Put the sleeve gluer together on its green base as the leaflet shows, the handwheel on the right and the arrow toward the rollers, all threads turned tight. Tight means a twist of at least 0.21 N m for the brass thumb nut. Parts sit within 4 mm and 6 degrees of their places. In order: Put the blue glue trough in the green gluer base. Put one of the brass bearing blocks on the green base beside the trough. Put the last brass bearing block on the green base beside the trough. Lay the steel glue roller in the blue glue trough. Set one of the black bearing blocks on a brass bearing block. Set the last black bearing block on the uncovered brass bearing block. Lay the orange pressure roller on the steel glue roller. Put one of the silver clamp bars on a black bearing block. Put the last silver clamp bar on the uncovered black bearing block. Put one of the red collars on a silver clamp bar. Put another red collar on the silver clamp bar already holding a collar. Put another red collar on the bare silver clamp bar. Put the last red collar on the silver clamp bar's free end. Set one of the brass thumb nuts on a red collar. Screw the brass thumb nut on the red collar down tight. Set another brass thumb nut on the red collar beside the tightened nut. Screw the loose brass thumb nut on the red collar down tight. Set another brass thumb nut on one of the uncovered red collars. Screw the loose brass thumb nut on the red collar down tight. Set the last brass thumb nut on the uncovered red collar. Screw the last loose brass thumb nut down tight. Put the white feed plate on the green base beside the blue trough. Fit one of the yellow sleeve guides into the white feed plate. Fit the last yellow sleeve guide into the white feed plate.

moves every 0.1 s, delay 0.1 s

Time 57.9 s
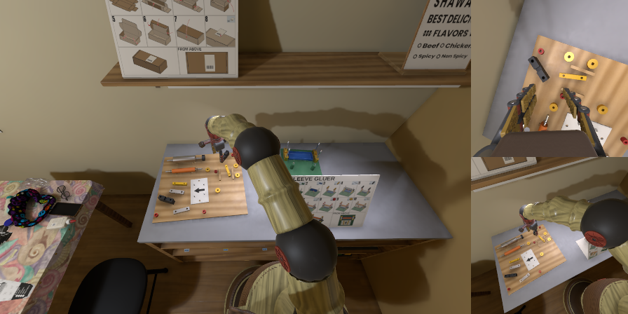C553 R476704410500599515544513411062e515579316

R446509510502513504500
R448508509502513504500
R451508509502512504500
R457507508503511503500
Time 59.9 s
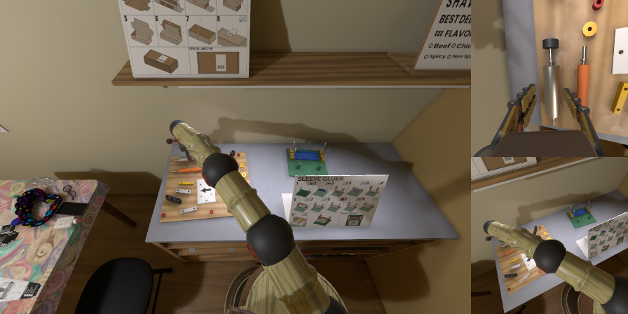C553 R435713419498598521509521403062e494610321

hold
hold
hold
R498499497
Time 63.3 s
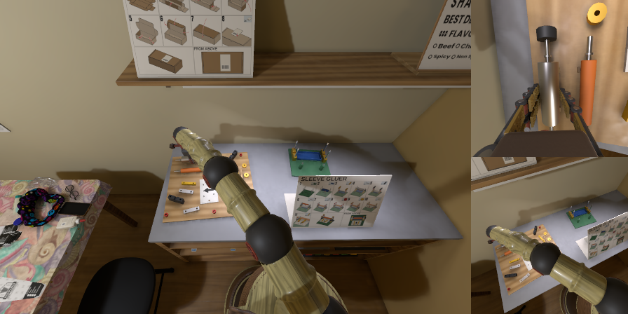C553 R435723419498598521509521403043e492615321

R501497497500500500490
hold
hold
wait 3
R502486498
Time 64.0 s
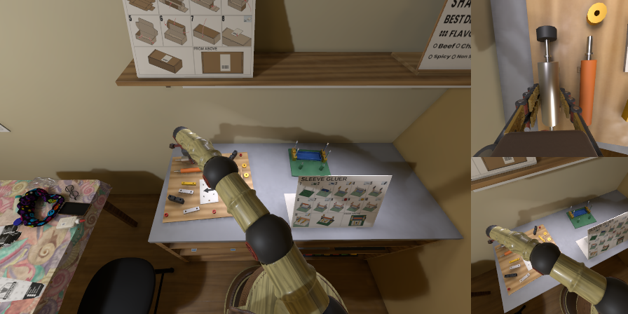C553 R435723418498598521509521403043e492614321

R502473498
R501460499
R503455498
R510460497
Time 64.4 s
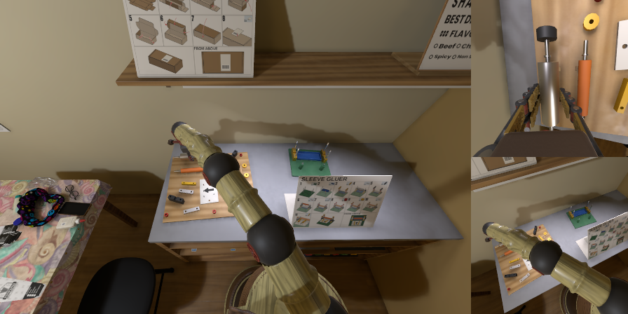C553 R436713418498598521509521403043e493609320

R519468497
R530480496499501500500
R539486496
R549490495498501500500
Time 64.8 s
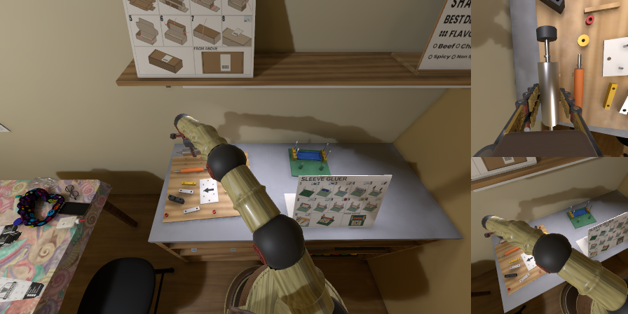C553 R444703418498598520508520402043e497597319

R555489494498501500500
R558488494498502499500
R558488493498502499500
R557489494498502499500
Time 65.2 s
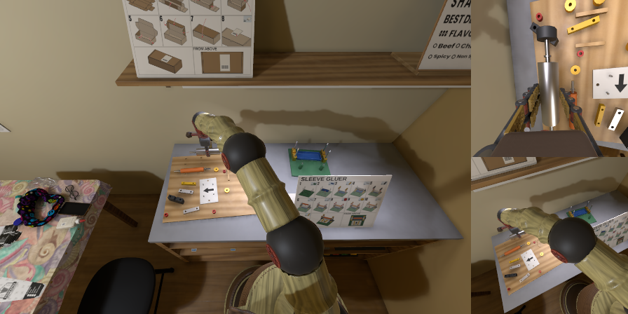C553 R465700416498598518506518402043e508585317

R557490494498501499500
R557489494498501499500
R558489493498502500500
R558488494498502500500
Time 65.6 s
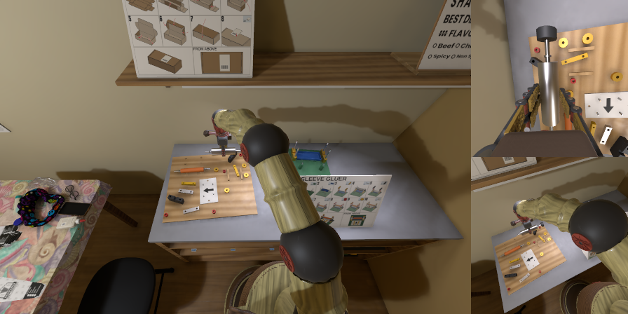C553 R488697414499599516504516401043e520576315

R558489494498502499500
R557489494498501499500
R557489494498501499500
R558489494498502499500
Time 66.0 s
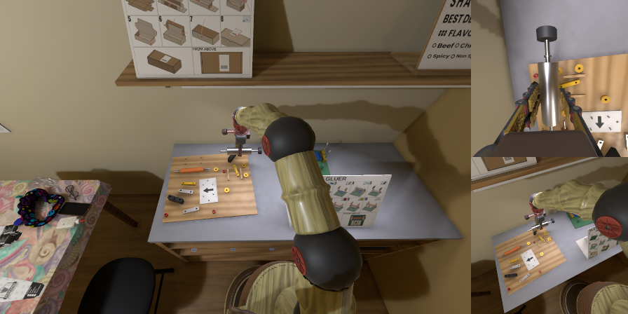C553 R511693412498599513502513401043e531570313

R558489494498502499500
R558490495498502499500
R558490497498501500500
R558491499498502500500
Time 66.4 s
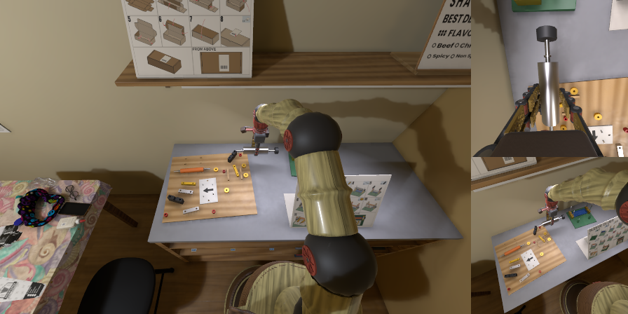C553 R534690410499599510500510401043e542566312

R558491501498502499500
R557493503
R557494505498501499500
R557495507
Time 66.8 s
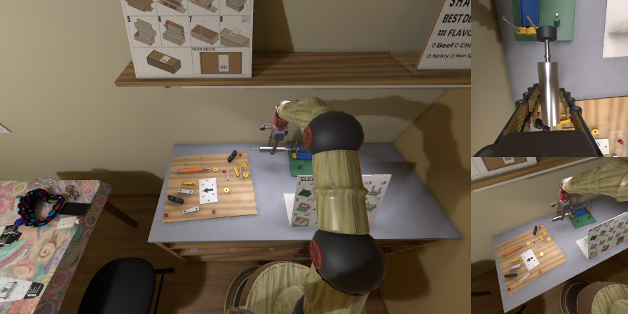C553 R557688411499600508498508400043e553566313

R557495510498502499500
R557496511
R556496513499502499500
R556497513499502499500
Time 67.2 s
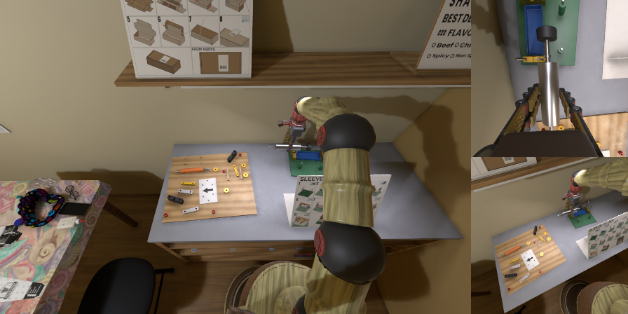C553 R580688415499600505496505400043e563571317

R556497513499502499500
R554497512499501499500
R550497511499501500500
R544497510499501500500
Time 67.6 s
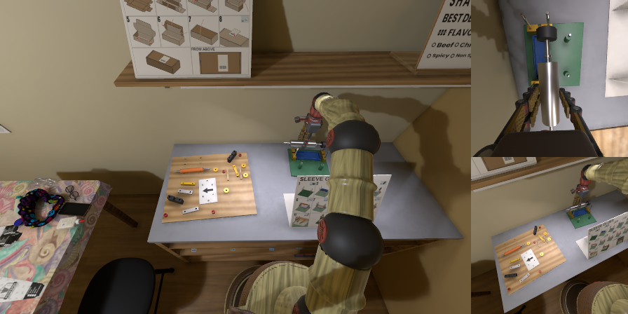C553 R602688421500600502494502400043e574580322

R538497508499501499500
R531497506
R525496505500501499500
R517496503
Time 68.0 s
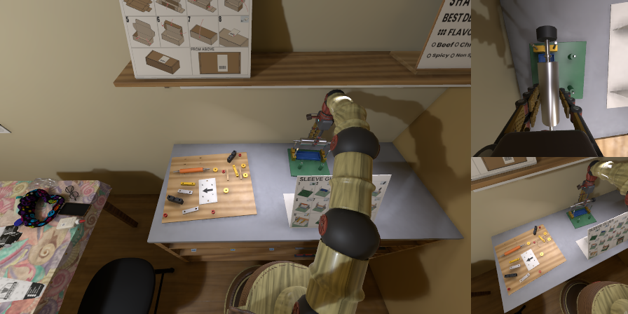C553 R617688424500600500493500400043e582590326

R512496502
hold
hold
R499497498
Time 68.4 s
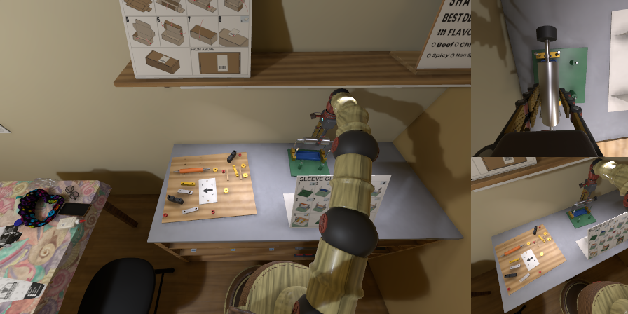C553 R621688426500600500492500400043e585594328

R499497498
hold
hold
hold
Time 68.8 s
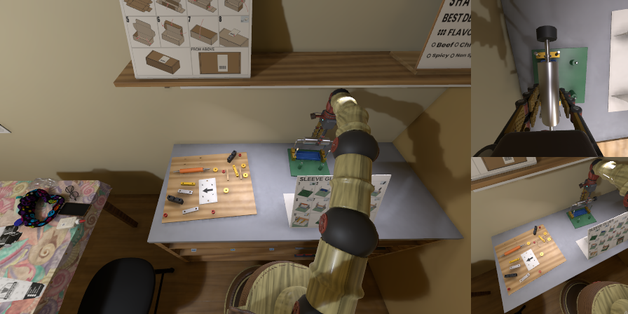C553 R621688426500600500492500400043e585594328

R498497498
hold
hold
hold
hold
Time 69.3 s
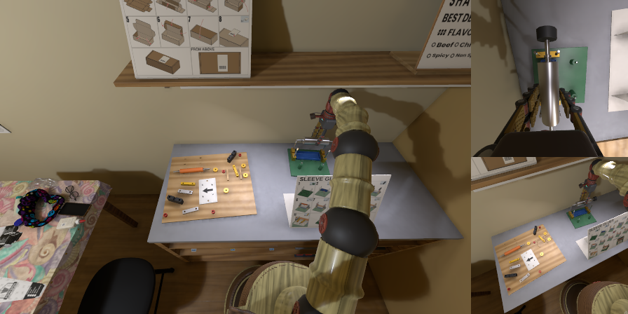C553 R621688426500600500492500400043e585594327

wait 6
R499506499
R499517500499500500500
R499527500
R500529500
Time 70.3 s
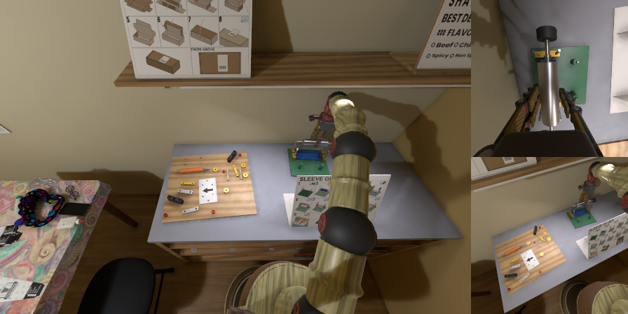C553 R620693426499600499492499400043e585596329

R500528499
R500527497
R500523497
R500517498
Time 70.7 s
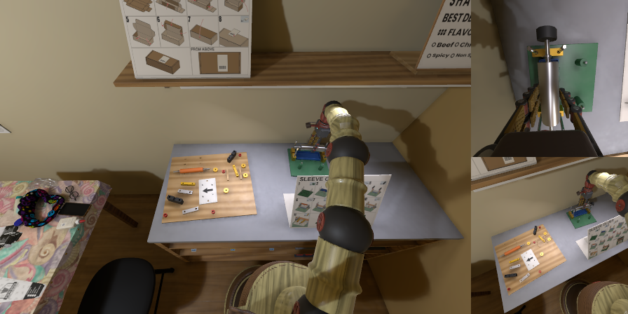C553 R621706426499600499492499400043e586603331

R499511499
R499507498
R499502498
hold
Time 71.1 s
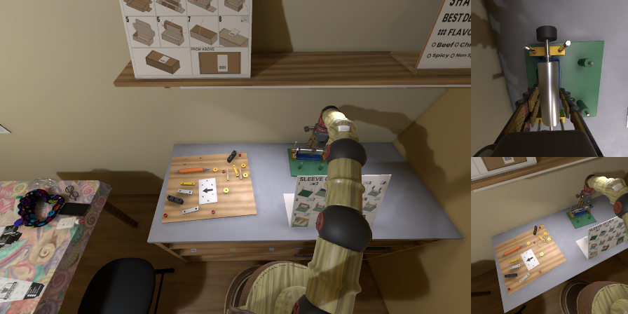C553 R620712426500600499492499400043e586606331

hold
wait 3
R500502499
R500506499
R499509499
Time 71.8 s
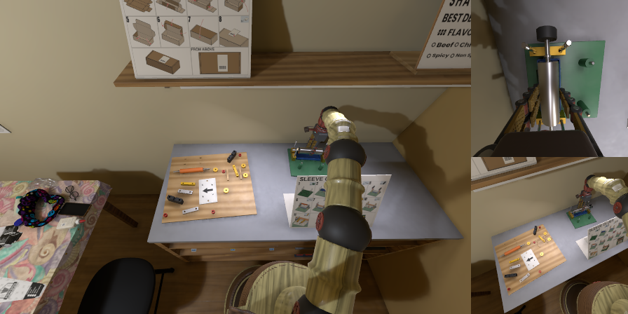C553 R621713426500600499492499400043e586607332

R499506499
R499504498
R500502498
R500503498
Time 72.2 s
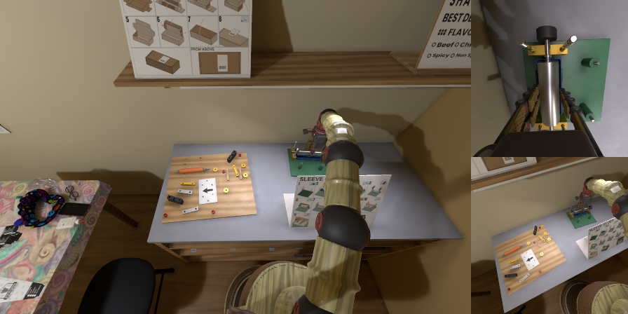C553 R620717426500600499492499400043e586610332

R500503498
hold
hold
R499497498
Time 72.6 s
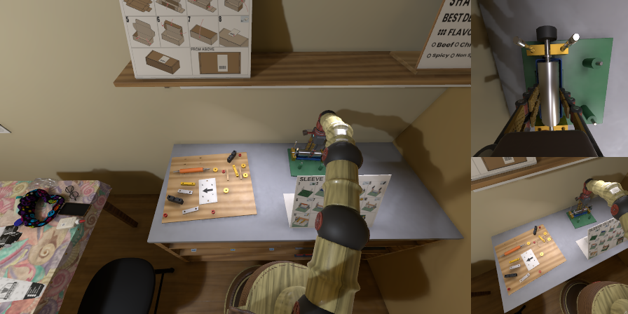C553 R620719426500600499492499400043e586611333

hold
hold
R500500499
R500502498
R500502498
